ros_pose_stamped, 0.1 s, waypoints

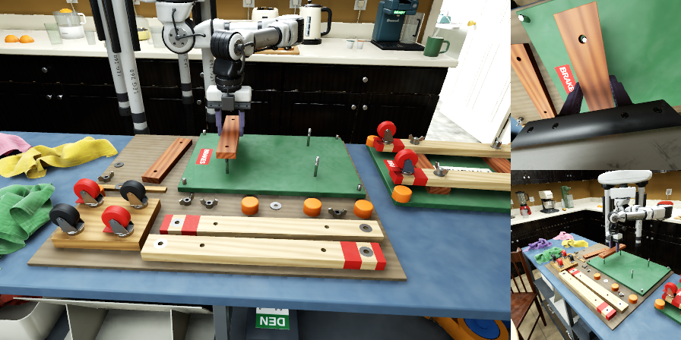R 613 -26 903, 0 1 -100, 57 82 1, 47. Base. Camera 1288 -400 1263, -70 47 -54, 55 83 2
pose: {position: {x: 0.6133, y: -0.0259, z: 0.9026}, orientation: {x: -0.301, y: -0.953, z: -0.006, w: 0.002}}
gripper: {position: 0.0472}
base: {forward: 0.0000, left: 0.0000, turn_left: 0.000}

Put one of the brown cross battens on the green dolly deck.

pose: {position: {x: 0.6144, y: -0.0284, z: 0.9026}, orientation: {x: -0.305, y: -0.952, z: 0.000, w: 0.001}}
gripper: {position: 0.0373}
